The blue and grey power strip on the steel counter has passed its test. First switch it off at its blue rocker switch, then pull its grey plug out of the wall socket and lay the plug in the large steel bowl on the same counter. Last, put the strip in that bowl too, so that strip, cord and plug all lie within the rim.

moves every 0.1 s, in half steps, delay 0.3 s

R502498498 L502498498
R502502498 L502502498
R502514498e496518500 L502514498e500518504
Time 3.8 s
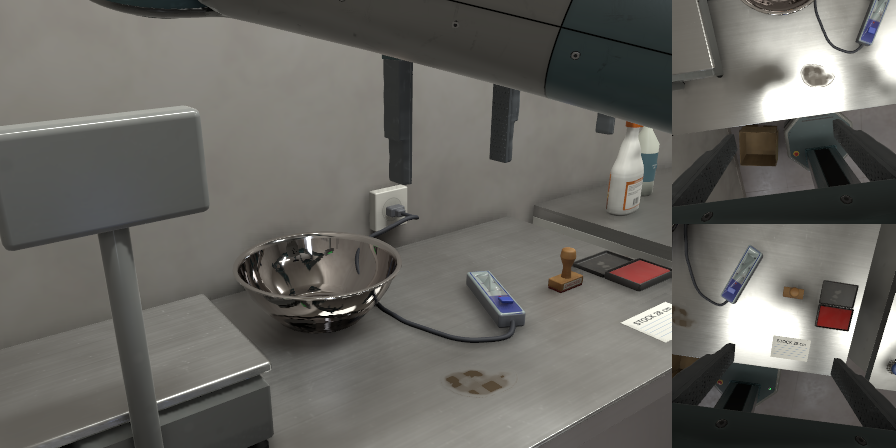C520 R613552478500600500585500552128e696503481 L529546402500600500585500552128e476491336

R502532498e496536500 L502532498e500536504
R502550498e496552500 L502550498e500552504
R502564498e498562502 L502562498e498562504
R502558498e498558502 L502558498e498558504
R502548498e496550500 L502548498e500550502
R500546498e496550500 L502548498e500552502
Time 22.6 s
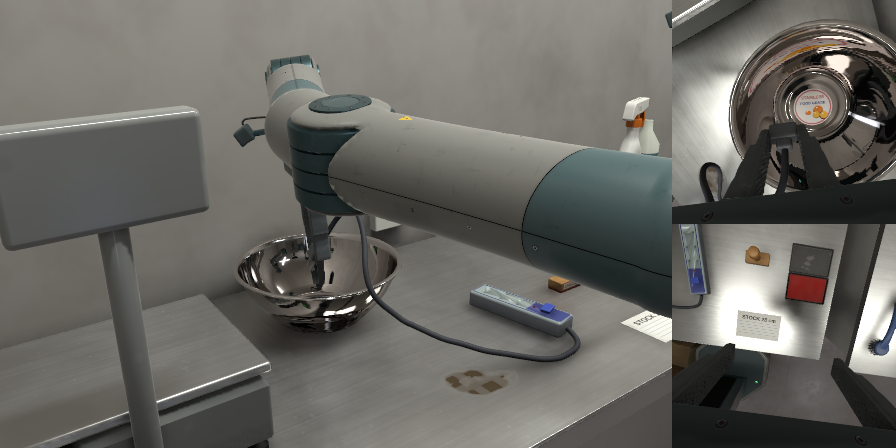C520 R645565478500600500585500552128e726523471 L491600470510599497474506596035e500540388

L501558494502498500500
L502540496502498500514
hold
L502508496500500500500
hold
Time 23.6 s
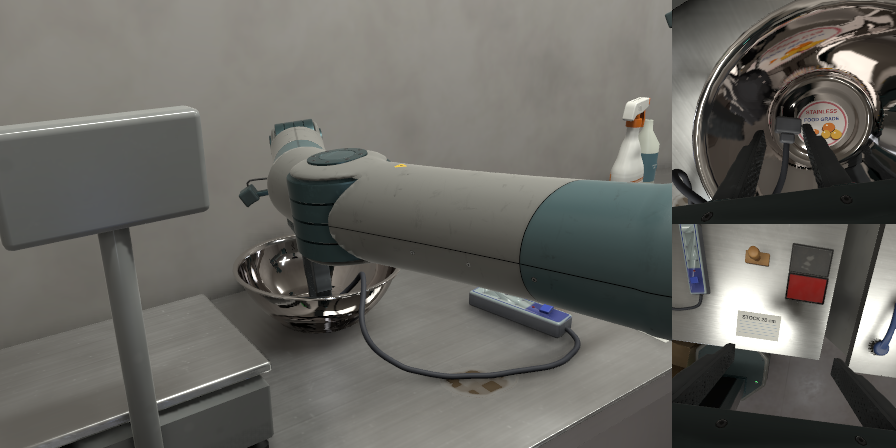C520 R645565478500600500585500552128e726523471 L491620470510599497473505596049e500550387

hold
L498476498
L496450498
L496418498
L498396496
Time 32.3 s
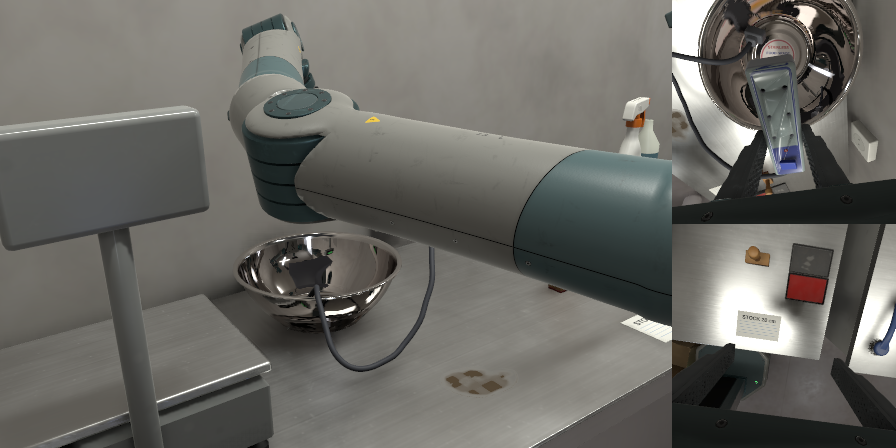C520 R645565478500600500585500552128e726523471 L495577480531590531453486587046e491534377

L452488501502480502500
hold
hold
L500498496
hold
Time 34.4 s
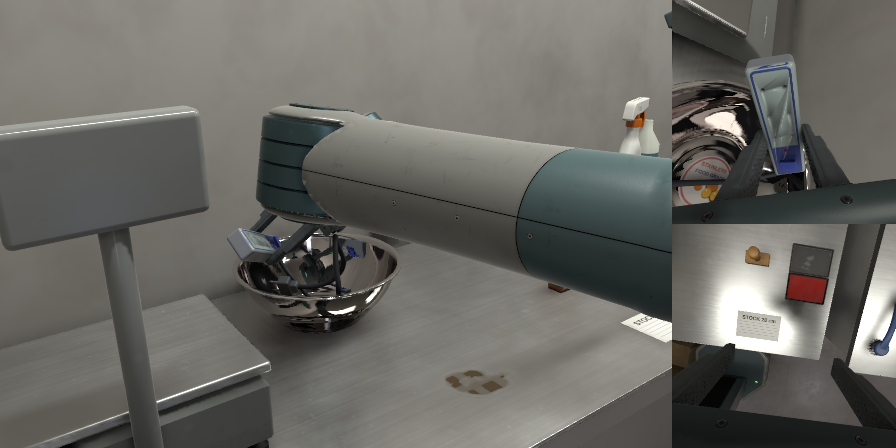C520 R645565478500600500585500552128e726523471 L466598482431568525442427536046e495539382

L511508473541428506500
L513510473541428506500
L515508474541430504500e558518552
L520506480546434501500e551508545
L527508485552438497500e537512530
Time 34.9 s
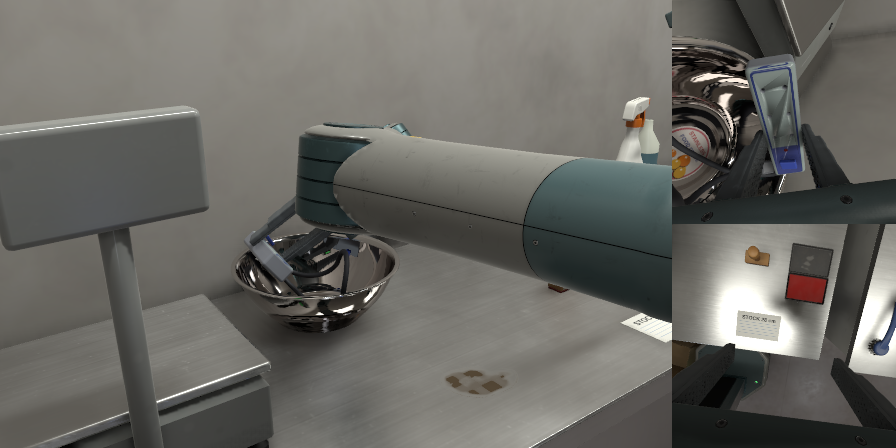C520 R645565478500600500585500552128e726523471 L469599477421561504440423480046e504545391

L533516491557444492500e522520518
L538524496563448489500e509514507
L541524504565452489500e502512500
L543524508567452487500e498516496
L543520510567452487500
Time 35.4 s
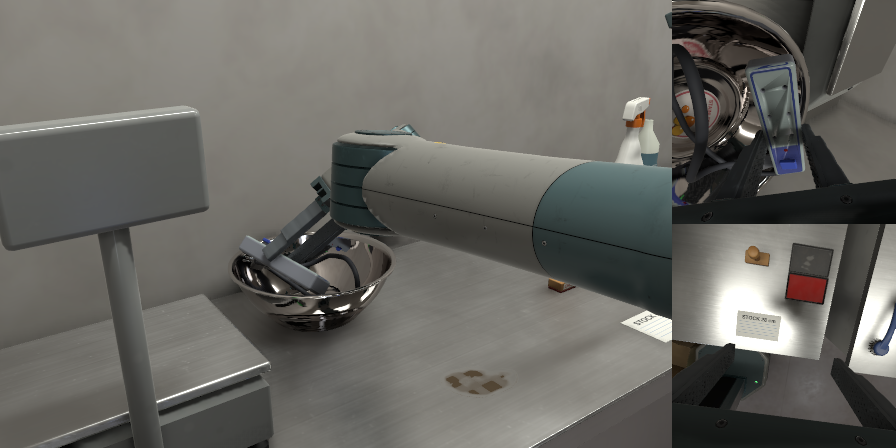C520 R645565478500600500585500552128e726523471 L474603475424564492458442430046e510547396

L543516510565452487500
L539514508561456490500
L535512506553460491500e498520496
L524510504537472492500e498506496
L512504501520486496500e502496504
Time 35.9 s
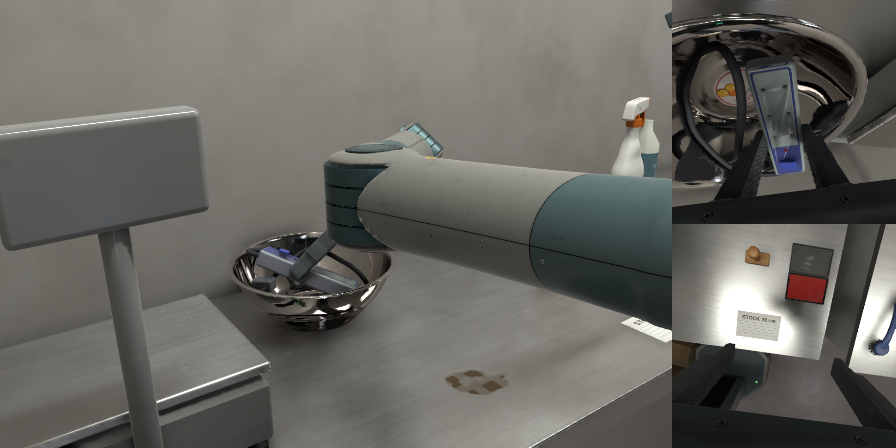C520 R645565478500600500585500552128e726523471 L483607477431573500486487402046e508551394

Le502492504
hold
hold
hold
hold
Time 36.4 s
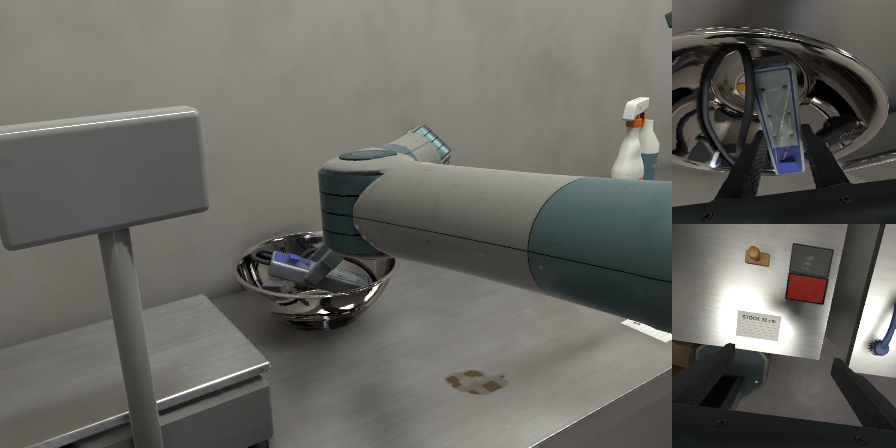C520 R645565478500600500585500552128e726523471 L486609478433574504498503400046e507551394

L502500498
L502504498
L500510496
L500512496
L500512496
L500512496
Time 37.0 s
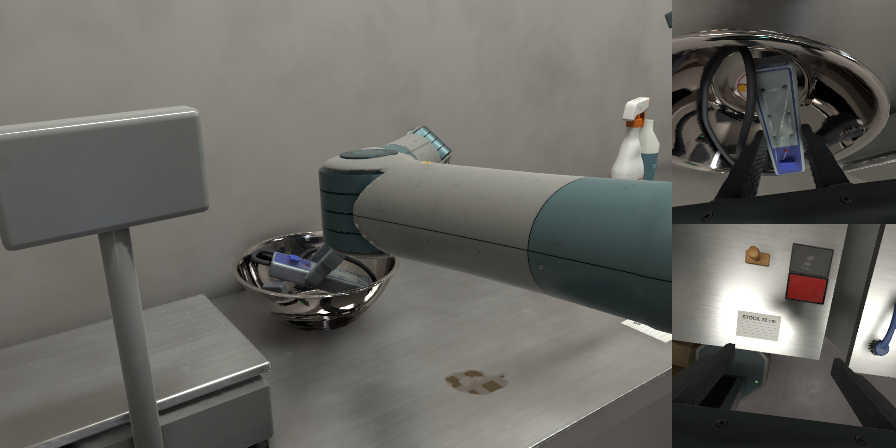C520 R645565478500600500585500552128e726523471 L487610478433574504497503400046e507552394

L500494496
L500490496
hold
hold
hold
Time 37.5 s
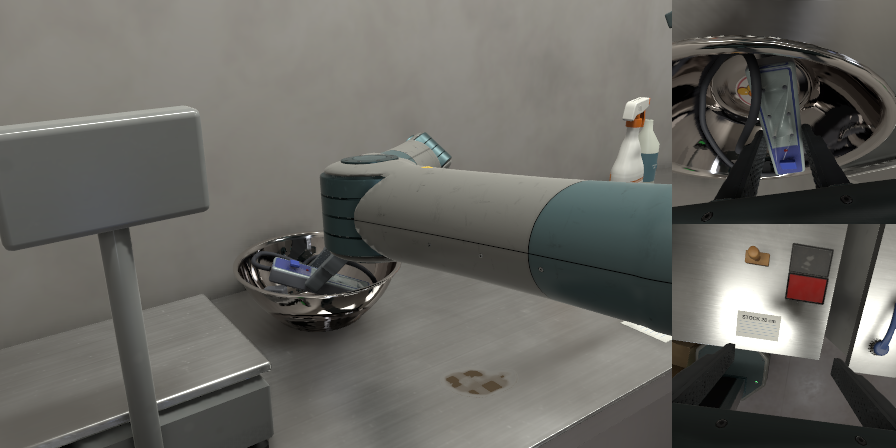C520 R645565478500600500585500552128e726523471 L486611478433574504497503400046e507552394

hold
L500498496500500500513
hold
hold
hold
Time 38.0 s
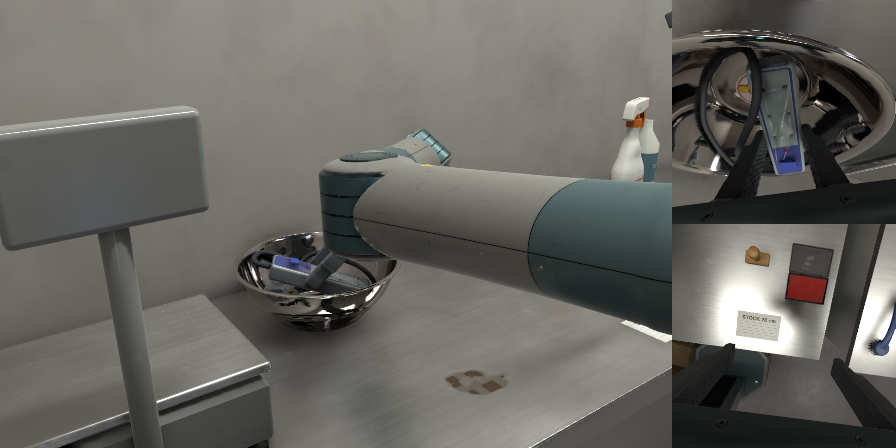C520 R645565478500600500585500552128e726523471 L486611478433574504497503400050e507552394

L506492497
L522476496
L540454496
L560432494e516460518
L569416489e516428518
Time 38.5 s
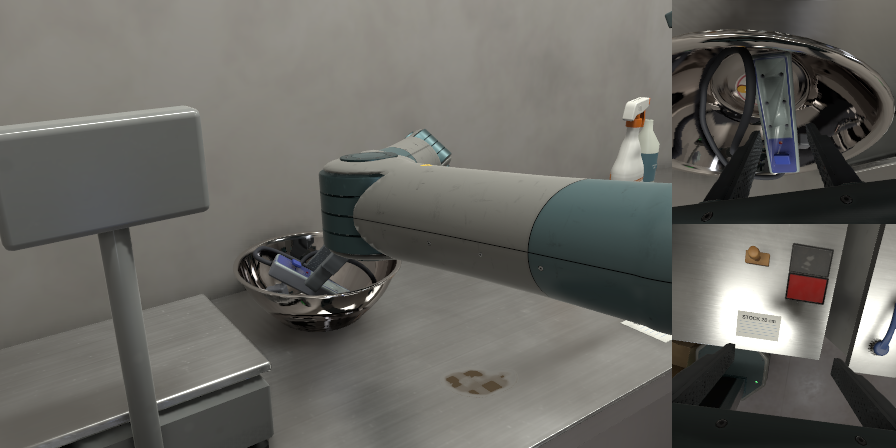C520 R645565478500600500585500552128e726523471 L487610478433574504497503400059e507552394

L568406481e515396512
L559402468500498500511e510378501
L545402449e505368489
L528402435500498498516e495362470
L512404422e491358455
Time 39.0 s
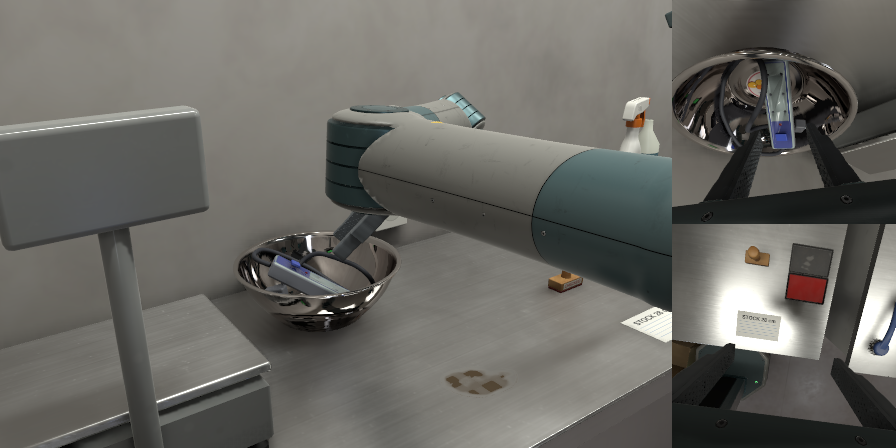C520 R645565478500600500585500552128e726523471 L501593476433574505497504400063e509535396

L501408415500498498509e488370445
L497410412e488384439
L497412414498498498510e489392433
L495412414e487410431
L496416418498498498504e487424435
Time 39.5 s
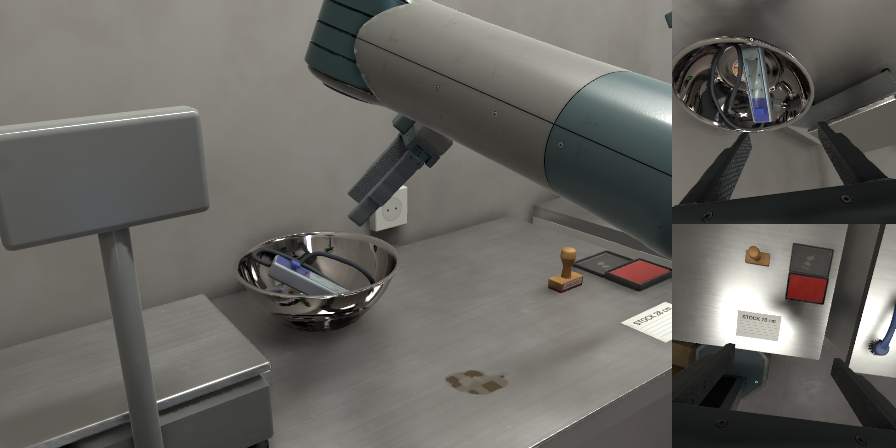C520 R645565478500600500585500552128e726523471 L504573461432574505497504400088e507506386

L497432432e494436444
L497450450e504446459
L497472472e506468479
Le503486492
L499496494
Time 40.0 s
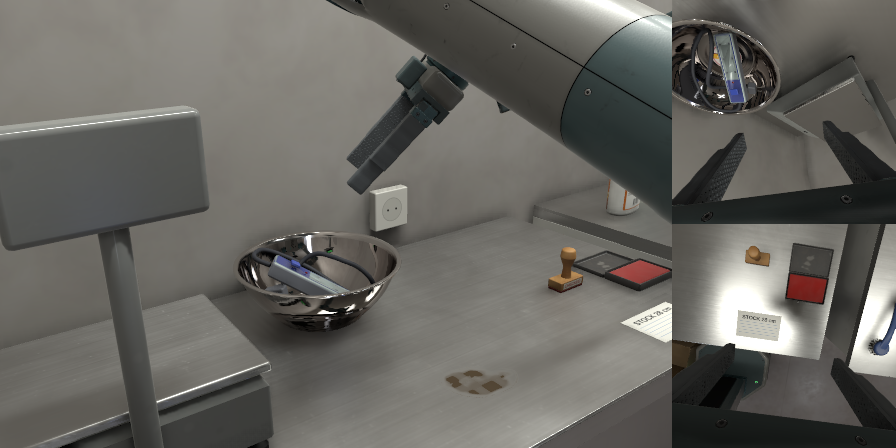C520 R645565477500600500585500552128e726523471 L504557446433574505497504400102e505489372

hold
hold
hold
hold
hold
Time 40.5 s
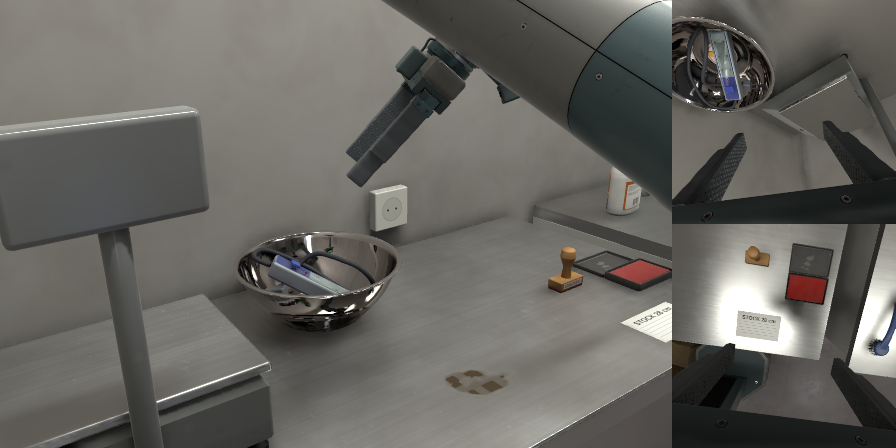C520 R645565478500600500585500552128e726523471 L504556445433574504498503400102e505487371

hold
hold
hold
hold
hold
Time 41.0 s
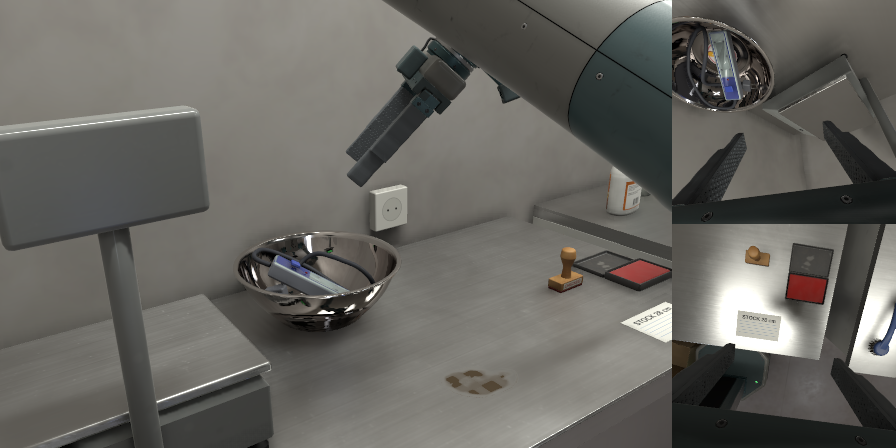C520 R645565478500600500585500552128e726523471 L504556445433574504498503400102e505487371

hold
hold
hold
hold
hold
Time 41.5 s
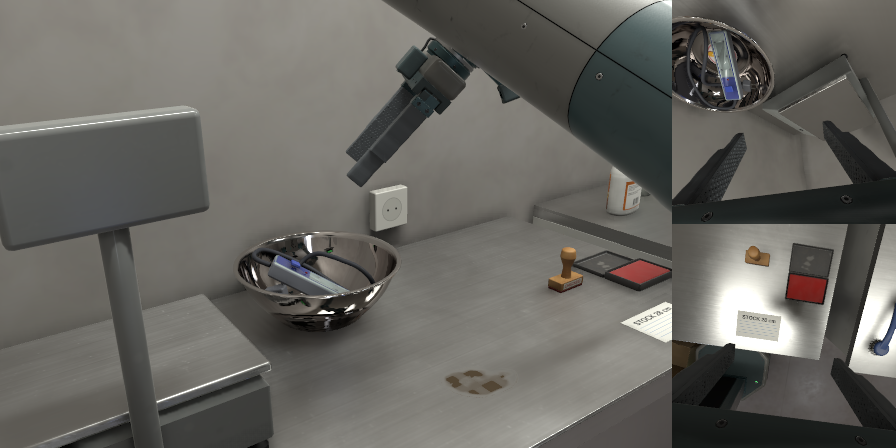C520 R645565478500600500585500552128e726523471 L504556445433574504498503400102e505487371

done
